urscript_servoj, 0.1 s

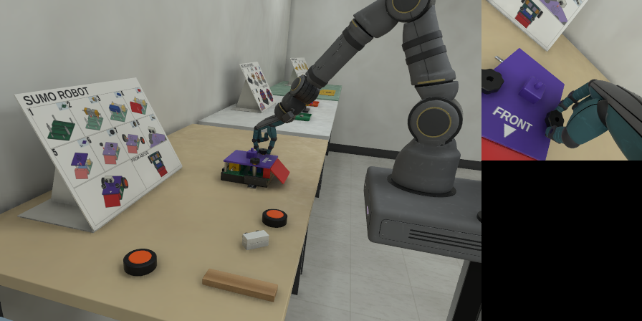R joints 15 14 -4 126 46 5 -49, 471 -116 79, 0 0 -100, 97 -24 0, 11, tips 12 23 104, 16 55 105, 6 37 53. Torso joints 498. Base. Camera 263 868 378, 26 -91 -32, -96 -29 5
servoj([0.2640, 0.2522, -0.0619, 2.1936, 0.8112, 0.0821, -0.8607])
rq_move(222)
set_thumb([0.012, 0.023, 0.104])
set_index([0.016, 0.055, 0.105])
set_middle([0.006, 0.037, 0.053])
set_torso([0.498])
set_base([0.000, 0.000, 0.0000])

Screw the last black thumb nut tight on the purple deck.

servoj([-0.3980, 0.3156, -0.6875, 2.1973, 0.6825, 0.0884, -0.4246])
rq_move(255)
set_thumb([0.021, 0.050, 0.093])
set_index([0.017, 0.030, 0.095])
set_middle([0.006, 0.038, 0.053])
set_base([0.000, 0.000, 0.0003])
